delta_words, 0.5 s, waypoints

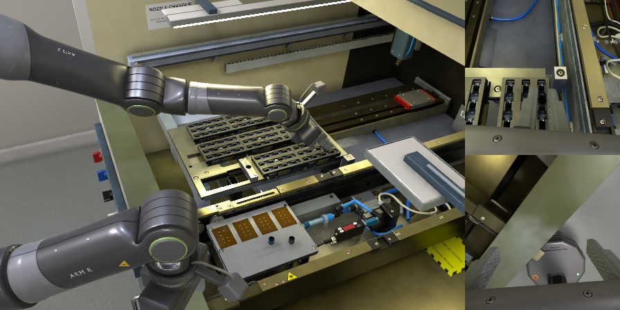R -69 583 317, 0 100 0, -38 0 -93, 110. L 245 648 824, 67 70 22, 31 0 -95, 11. Camera 1618, 1 64 77, 100 -1 0

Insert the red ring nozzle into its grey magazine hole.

R away 1 tipaway 0 L left 2 near 1 close 11
